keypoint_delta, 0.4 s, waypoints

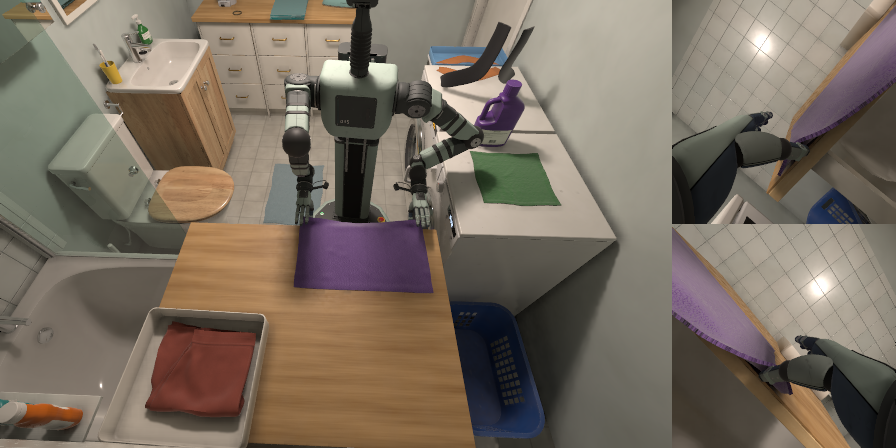R -116 983 721, -3 79 -61, -2 -61 -79, 74, tips 30 33 104, 22 116 87, 3 123 91, -14 117 86. L 308 985 712, -2 79 -62, 3 62 79, 74, tips 31 -33 103, 22 -116 86, 4 -123 91, -14 -117 87. Base. Camera 1821, 0 81 58, 100 0 0

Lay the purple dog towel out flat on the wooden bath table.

R500496498499504507500501499t500500500i500501499m500500500r500500500 L500496498499499500500506506i500500500m500500500r500500500 B500500500
